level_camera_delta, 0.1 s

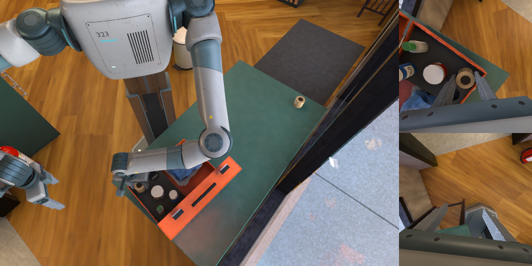R -561 920 255, 0 100 0, -46 0 89, 100. L -276 1039 322, 1 100 1, -100 1 4, 51. Base. Camera 1103, -1 87 49, 100 1 0

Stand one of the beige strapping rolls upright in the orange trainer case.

R500500500 L501500500500500500509 B500500500
